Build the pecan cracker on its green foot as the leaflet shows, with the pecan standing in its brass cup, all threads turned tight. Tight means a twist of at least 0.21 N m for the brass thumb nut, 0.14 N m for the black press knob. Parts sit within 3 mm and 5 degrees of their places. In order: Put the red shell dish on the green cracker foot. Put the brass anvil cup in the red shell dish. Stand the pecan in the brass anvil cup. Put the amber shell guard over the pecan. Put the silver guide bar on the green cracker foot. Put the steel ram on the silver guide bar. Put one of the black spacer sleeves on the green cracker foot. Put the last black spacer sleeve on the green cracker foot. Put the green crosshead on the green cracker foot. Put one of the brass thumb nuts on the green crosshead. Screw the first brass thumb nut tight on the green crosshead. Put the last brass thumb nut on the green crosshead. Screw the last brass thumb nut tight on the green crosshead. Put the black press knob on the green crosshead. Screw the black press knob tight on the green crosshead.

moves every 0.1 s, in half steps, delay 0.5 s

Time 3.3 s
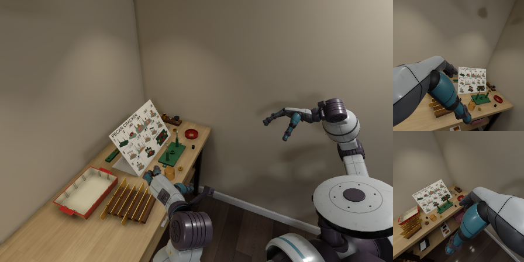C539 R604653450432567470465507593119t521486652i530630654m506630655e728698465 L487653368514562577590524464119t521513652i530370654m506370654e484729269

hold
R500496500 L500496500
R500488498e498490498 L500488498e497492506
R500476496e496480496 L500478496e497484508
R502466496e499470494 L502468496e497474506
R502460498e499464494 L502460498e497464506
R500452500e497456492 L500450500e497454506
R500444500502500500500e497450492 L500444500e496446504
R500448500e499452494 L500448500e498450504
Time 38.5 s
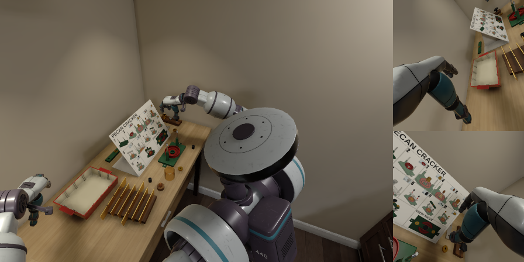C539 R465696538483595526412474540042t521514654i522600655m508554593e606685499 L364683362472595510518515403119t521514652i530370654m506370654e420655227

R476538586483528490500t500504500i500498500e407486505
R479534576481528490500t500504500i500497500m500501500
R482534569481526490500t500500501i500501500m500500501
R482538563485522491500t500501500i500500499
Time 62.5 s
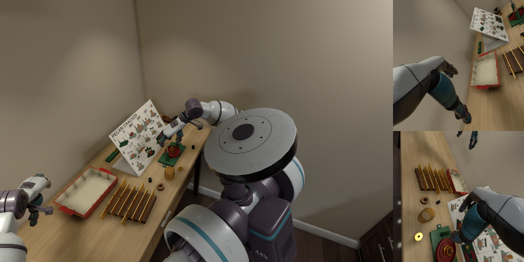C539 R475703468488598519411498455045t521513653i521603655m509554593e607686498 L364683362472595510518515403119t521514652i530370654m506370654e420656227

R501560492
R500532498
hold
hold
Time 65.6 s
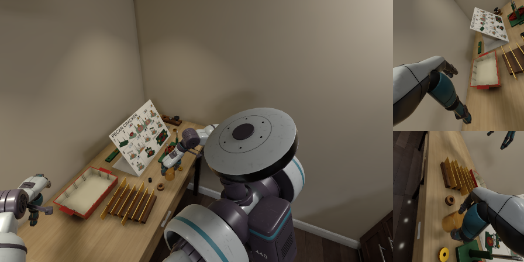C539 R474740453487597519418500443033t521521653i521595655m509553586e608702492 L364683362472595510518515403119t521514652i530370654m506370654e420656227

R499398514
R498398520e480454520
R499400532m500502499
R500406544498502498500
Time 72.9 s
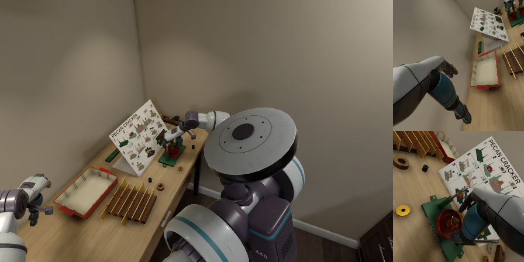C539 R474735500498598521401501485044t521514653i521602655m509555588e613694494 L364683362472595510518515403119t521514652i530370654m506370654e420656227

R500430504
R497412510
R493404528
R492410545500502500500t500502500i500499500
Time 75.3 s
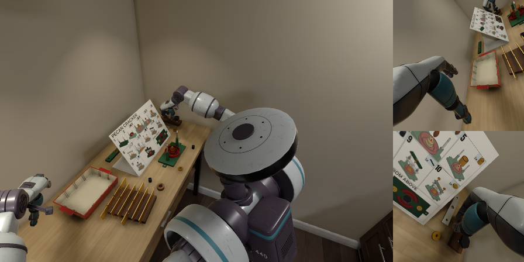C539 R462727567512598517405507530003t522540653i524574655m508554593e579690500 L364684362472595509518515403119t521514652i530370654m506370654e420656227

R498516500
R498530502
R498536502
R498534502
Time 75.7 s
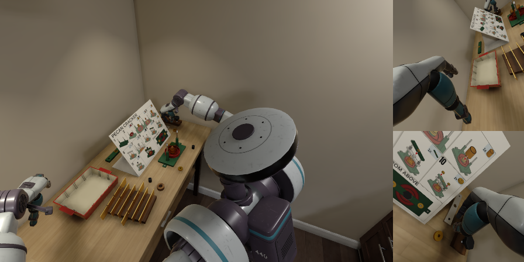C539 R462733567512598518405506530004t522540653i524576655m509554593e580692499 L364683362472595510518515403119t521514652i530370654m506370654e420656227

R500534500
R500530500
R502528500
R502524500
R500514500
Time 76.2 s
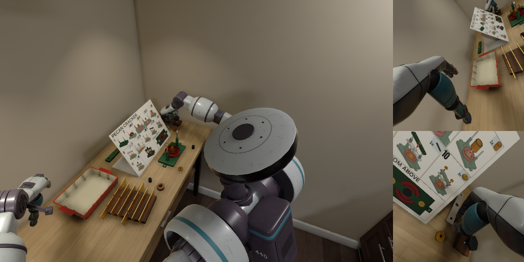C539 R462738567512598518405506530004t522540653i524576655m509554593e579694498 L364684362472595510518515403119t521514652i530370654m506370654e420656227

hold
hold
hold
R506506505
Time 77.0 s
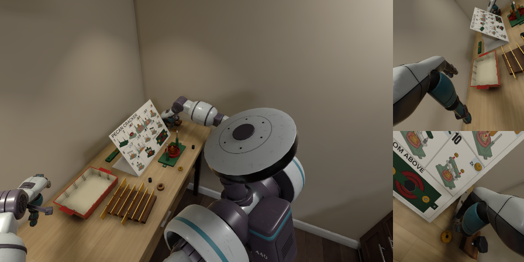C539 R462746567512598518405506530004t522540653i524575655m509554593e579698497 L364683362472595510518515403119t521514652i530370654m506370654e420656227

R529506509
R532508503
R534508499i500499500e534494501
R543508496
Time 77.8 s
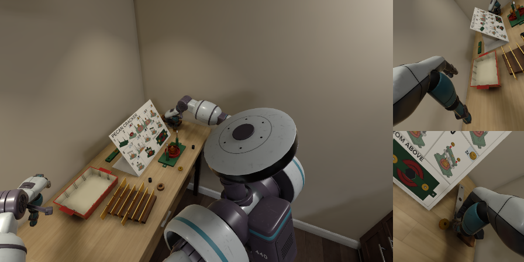C539 R470745570512598518405506529005t522540653i523578656m509554593e585697497 L364684362472595510518515403119t521514652i530370654m506370654e420656227

R567506490i500498499
R567506490
R567506490i500498500
R567506492
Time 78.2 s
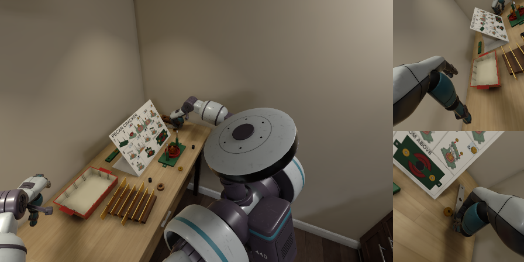C539 R479746569512598518405506530005t522540653i523577655m509554593e595696497 L364684362472595510518515403119t521514652i530370654m506370654e420655227

R567506492e561472490
R557506493i500499500
R543506494
R522506498
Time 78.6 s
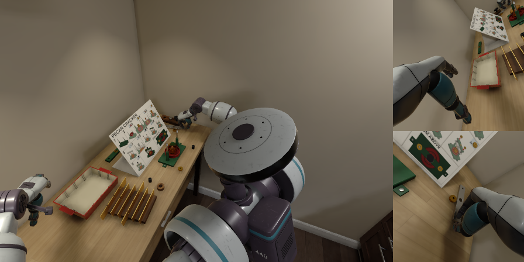C539 R494746567512598518405506530004t522540653i524575654m509554593e609694495 L364683362472595510518515403119t521514652i530370654m506370654e420655227

hold
R502506500
hold
R502502500i500501499
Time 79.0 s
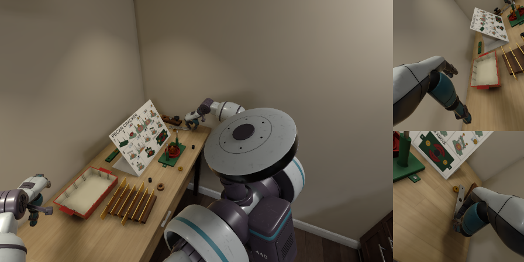C539 R507746565512598518405506530004t522540653i524575655m509554593e622689493 L364683362472595510518515403119t521514652i530370654m506370654e420655227

R502482500
R502460500
R500448500i500500501
R500454498
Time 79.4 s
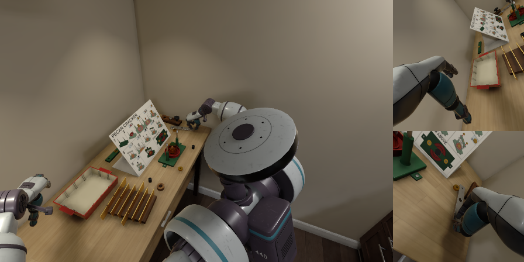C539 R508746565512598518405506530004t522540653i524575655m509554593e625688492 L364684362472595510518515403119t521514652i530370654m506370654e420656227

R500472500
hold
hold
R500500500
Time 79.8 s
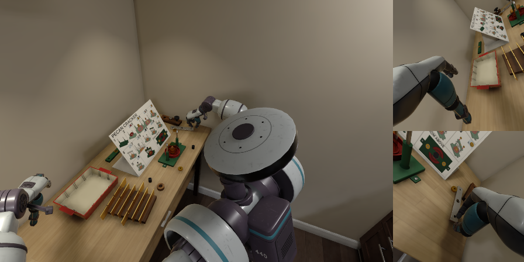C539 R509740565512598517405507530004t522540653i524576654m509554593e625686492 L364683362472595509518515403119t521514652i530370654m506370654e420656227

Ri500501500
Rt500494502i499508502
Rt499478504i498525503
Rt500465502i498535501
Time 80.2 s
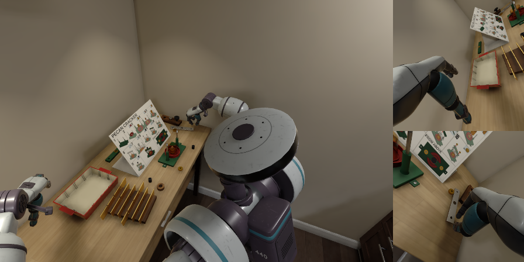C539 R509735565512598517405507530004t522540653i524576655m509554593e625685493 L364683362472595510518515403119t521514652i530370654m506370654e420656227

Rt500455497i499537497
Rt501466495i500529495
Ri500518496
Rt500492498i500509498
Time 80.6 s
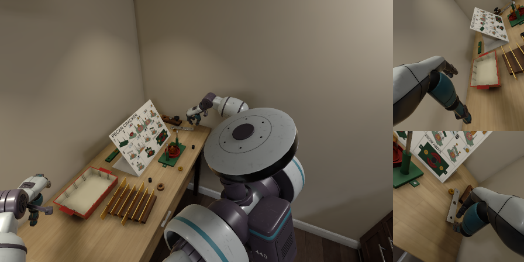C539 R509735565512598517405507530010t521537654i523580656m509554593e625685493 L364683362472595510518515403119t521514652i530370654m506370654e420656227

Ri500504499
R498500502500502500500t500507502i500493502
R492502503500514502500t500512502i500489502
R484504503499526506500t500514501
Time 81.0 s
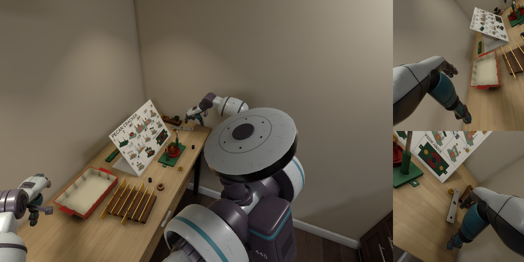C539 R509735565512598517405507530077t521491653i522623654m509554593e625685493 L364683362472595510518515403119t521514652i530370654m506370654e420656227

R482504502499532506500t500512500i500492500
R482504502501534506500t500510500i500492500
R482506502501534506500t500510500i500490500
R482506502499534506500t500509498i500490499
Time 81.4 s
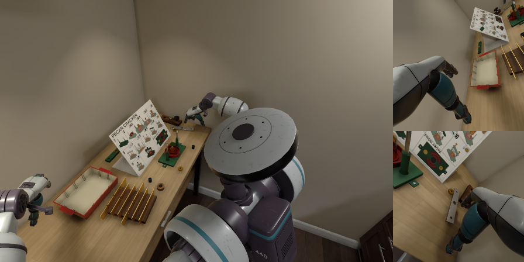C539 R509735565512598517405507531079t521490653i522625654m509554593e625685493 L364683362472595510518515403119t521514652i530370654m506370654e420656227

R482504504499534506500t501510492i500490494
R482504504501534506500t502510485i501490488e480510504
R480506502501534506500t502510482i502491484
R482506502501536506500t502507487i503491486
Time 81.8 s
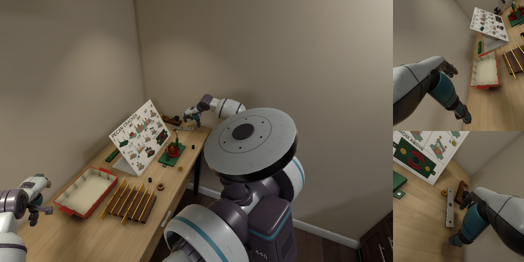C539 R505736565512598514415503553057t521506653i522613655m509554593e623687493 L364683362472595510518515403119t521514652i530370654m506370654e420656227

R482506502499536506500t501506494i502496492
R480506504499534506500t500504498i501496497
R482504504501534506500t500502499i499500500
R482506502502534504500t500502499i500498500m500500498
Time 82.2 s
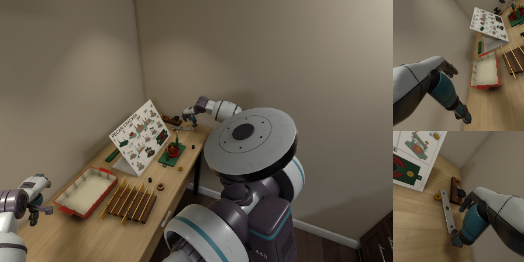C539 R500737566510599510432499573036t523520643i522598646m509554593e618690494 L364684362472595509518515403119t521514652i530370654m506370654e420656227

R482506502500534504500t500499500i500498500m499500500
R480506502499534506500t500500501i500499499
R480506502499534506500t500502500i500497499m500500499e460512502
R482506502500534504500t500501500i500499500m501500500
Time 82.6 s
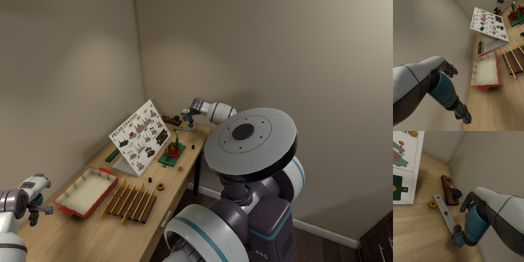C539 R496738567507600507454497589025t524527633i525591635m509554593e612694494 L364683362472595509518515403119t521514652i530370654m506370654e420656227

R482504502500534504500
R482506502500532504500m500500501
R486504503502526504500
R492504501502516502500
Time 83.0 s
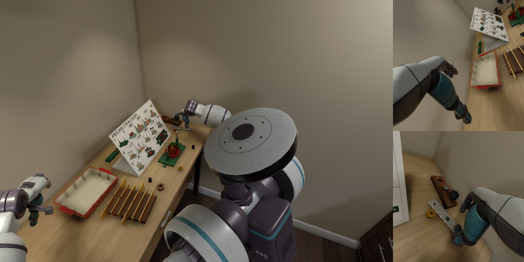C539 R492740567503600505479496598024t524527633i525589635m508554593e604699495 L364683362472595509518515403119t521514652i530370654m506370654e420656227

R496502500500508500500
hold
R500500500
hold
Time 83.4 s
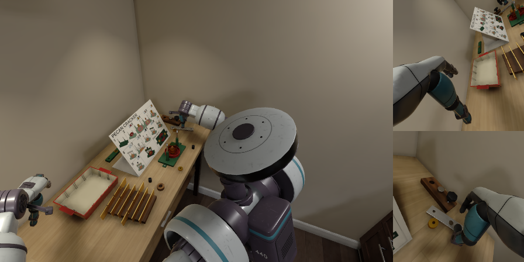C539 R488741568500600504504496600023t524528633i525588635m509554593e595702495 L364684362472595509518515403119t521514652i530370654m506370654e420656227

R500504500
R500518502
R500534502500498500500
R500544500
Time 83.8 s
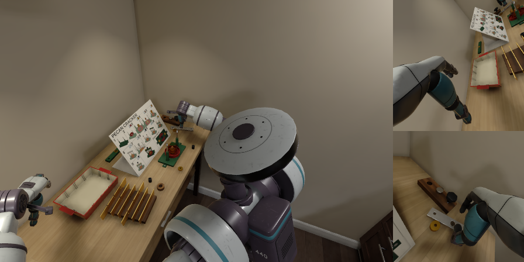C539 R487741568500600504510496599023t524528633i525588635m509555593e591703495 L364683362472595510518515403119t521514652i530370654m506370654e420655227

R500544500
R500540500e502508496
R500532500
R500518500
hold
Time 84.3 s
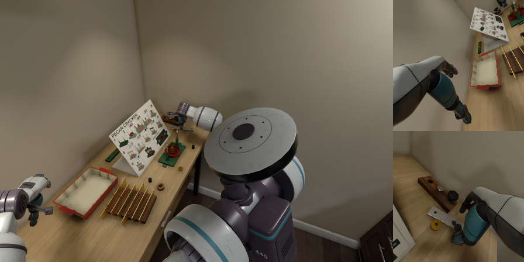C539 R487745568500600504509496600023t524528633i525588635m509555593e591704494 L364683362472595510518515403119t521514652i530370654m506370654e420655227

hold
Rt500503500i500497500
Rt500507500i501493500
Rt500510500i501490500
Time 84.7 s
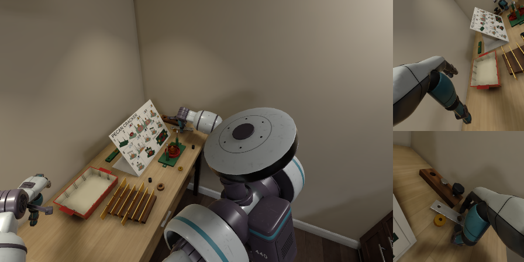C539 R487753568500600504509496600023t524528633i525588635m509555593e591707493 L364684362472595510518515403119t521514652i530370654m506370654e420655227

Rt500501500i500499500
Rt501503499i501497498m500500497
Rt501508496i502492495m500499496
Rt501512496i502489495
Rt501510496m500500496
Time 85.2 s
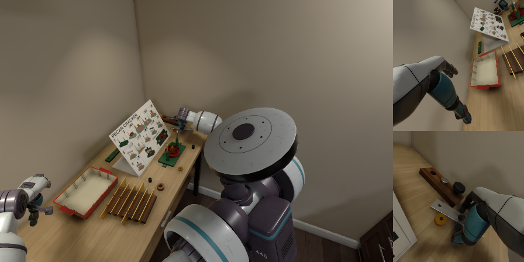C539 R487754568500600504509496600019t524531633i525585635m509555593e592707493 L364683362472595510518515403119t521514652i530370654m506370654e420655227

Rt501512496i502488496m500500496
Rm500500496
Rt501513496i502487496m500500496
Rm500500496
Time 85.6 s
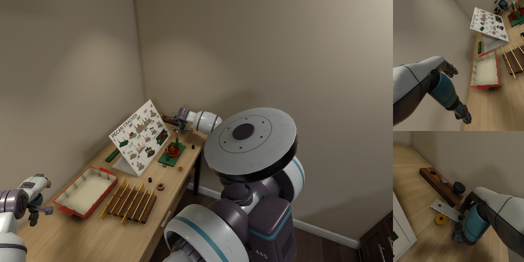C539 R487754568500600504509496600014t525534632i526582634m509554590e592707493 L364684362472595510518515403119t521514652i530370654m506370654e420655227

hold
R498490498m500500497
R498468498
R497440490m500501498
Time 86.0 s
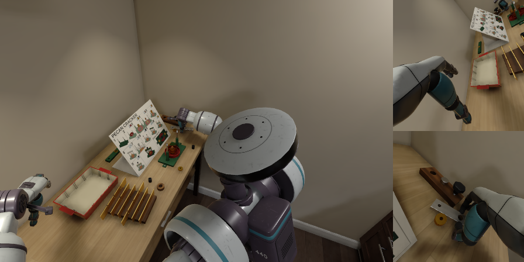C539 R487754568500600504509496600012t525535633i526582634m509554586e592707493 L364683362472595510518515403119t521514652i530370654m506370654e420655227

R496414474
R494406455e503472512
R491410443e501474512
R489430441500494498500e503482508
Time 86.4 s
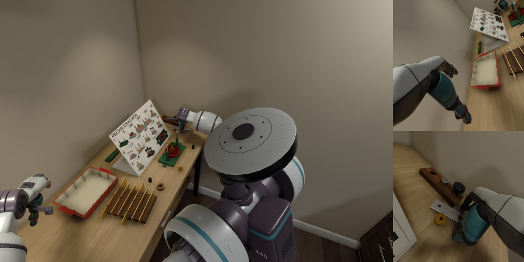C539 R487753568500600504509496600012t524535633i526581635m509554581e591707493 L364684362472595510518515403119t521514652i530370654m506370654e420656227

R490450451498484498500e512484505
R492464461498474500500
R495470465498466500500
R495472465498462500500
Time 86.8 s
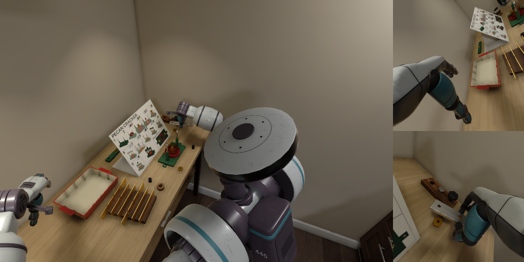C539 R486737563500600504509496600013t524535633i526581635m509555580e592702495 L364683362472595510518515403119t521514652i530370654m506370654e420656227

R495472463498462500500
R494472461498462500500
R492472459498462500500
R492470455498462500500
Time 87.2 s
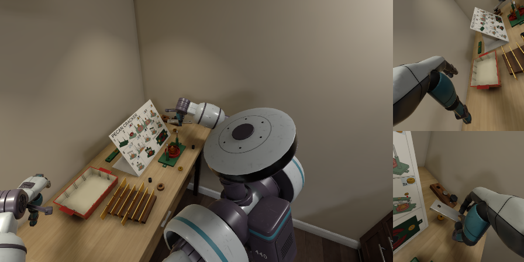C539 R484725552499600505498495600013t524535633i526581635m509555579e595699496 L364683362472595510518515403119t521514652i530370654m506370654e420656227

R491468447498462502500
R491466445498464502500e524480502
R491468447498464500500
R492472453498464500500
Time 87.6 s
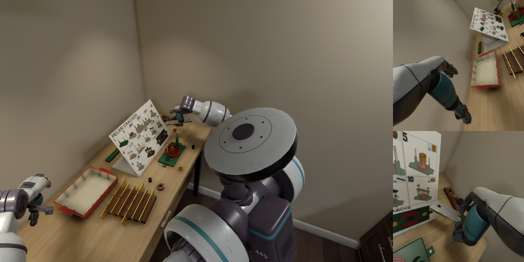C539 R483719544499600504470496595013t524535633i526581635m509555579e602696496 L364683362472595510518515403119t521514652i530370654m506370654e420656227

R492476459498462500500
R493478463498462500500
R493480463498462502500
R493482465496462502500
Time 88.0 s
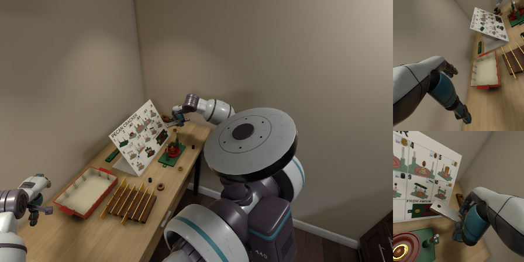C539 R481713533498600504445496583013t524535633i526581635m509555579e607693496 L364684362472595510518515403119t521514652i530370654m506370654e420656227

R495484467496462500500
R493484463498468500500
R491486449498478500500
R488500437498488500500
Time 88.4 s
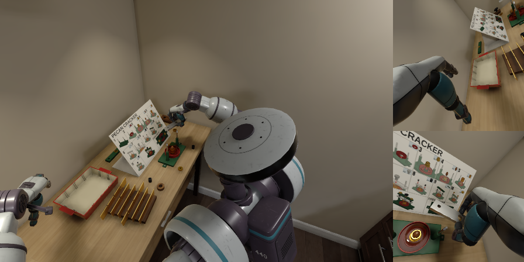C539 R479708523498600503424497565013t524535633i526581635m509555579e609690496 L364684362472595510518515403119t521514652i530370654m506370654e420656227

R487526428e498508498
R489542443e503514494
R497542472
R499532492
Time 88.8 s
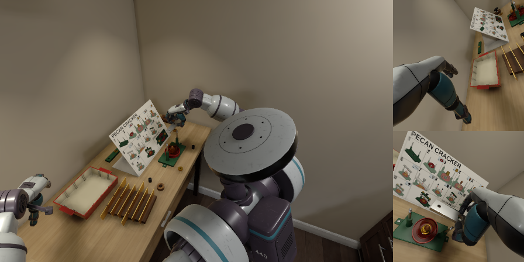C539 R478704515498600501410497543013t524535633i526581635m509555579e611689496 L364683362472595510518515403119t521514652i530370654m506370654e420656227

R500514500
hold
hold
hold
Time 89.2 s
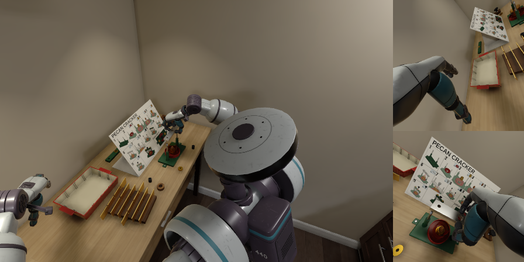C539 R475708502498600501407498538013t524535633i526581635m509555579e610691496 L364683362472595510518515403119t521514652i530370654m506370654e420655227

R498502498t503513495m500501499
R498504498498500502500
R498502498
hold
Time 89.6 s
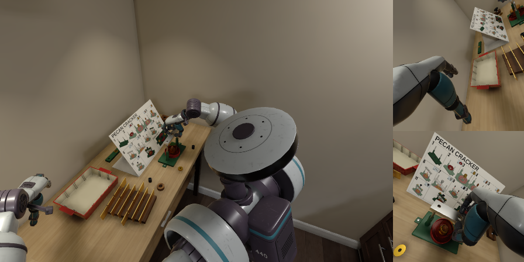C539 R475713501498600500407498538013t524535633i526581635m509555579e610693495 L364684362472595509518515403119t521514652i530370654m506370654e420655227

hold
hold
R500500500
R500504500500500498500
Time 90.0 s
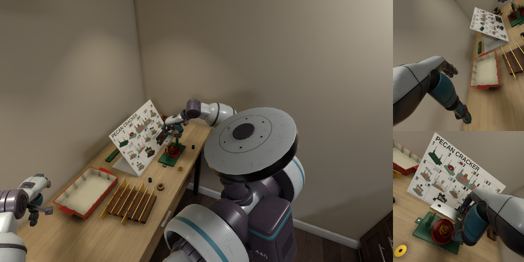C539 R475713500497600500407498538013t525535633i526581635m509556579e610693495 L364684362472595510518515403119t521514652i530370654m506370654e420655227

R500506500
R500506500
R500506500
R500504500
R500504500
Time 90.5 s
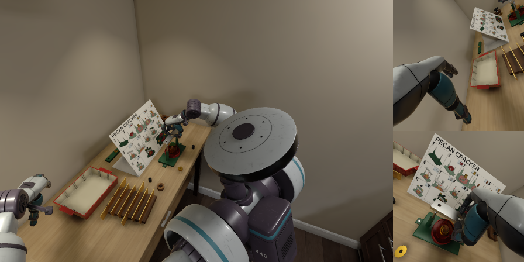C539 R474713500497600499407498538013t525535633i526581635m509556579e610693495 L364684362472595510518515403119t521514652i530370654m506370654e420655227

R500508500
R500508500
R500508500
R500508500
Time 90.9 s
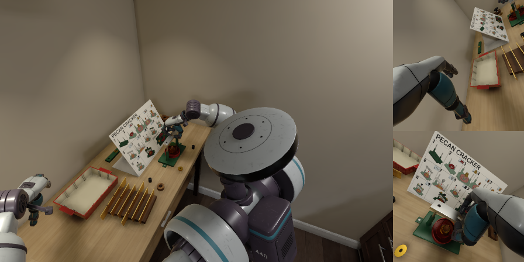C539 R474715500498600500407498538013t525535633i526581635m509556579e610693495 L364683362472595510518515403119t521514652i530370654m506370654e420655227

R500510500
R500510500
R500510500
R500508500
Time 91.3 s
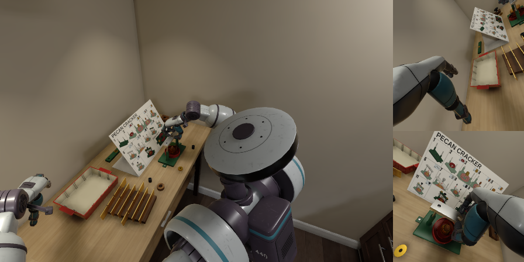C539 R474717500498600499407498538013t525535633i526581635m509556579e610694495 L364684362472595510518515403119t521514652i530370654m506370654e420655227

R500498500
hold
hold
hold
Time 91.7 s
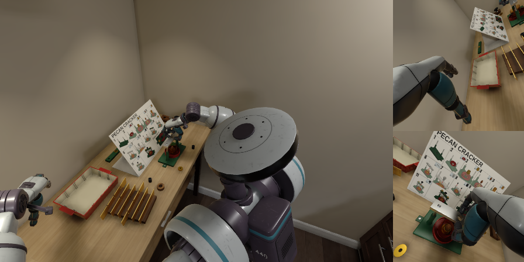C539 R474719500498600499407498538013t525535633i526581635m509556579e611695494 L364684362472595510518515403119t521514652i530370654m506370654e420655227

hold
hold
R500496500
R500492500
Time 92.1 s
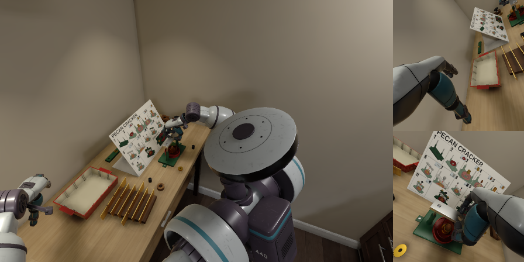C539 R474719500498600499407498538013t525535633i526581635m509556579e611695494 L364684362472595509518515403119t521514652i530370654m506370654e420655227

hold
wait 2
R500500500
R500502500
R500504500500500498500
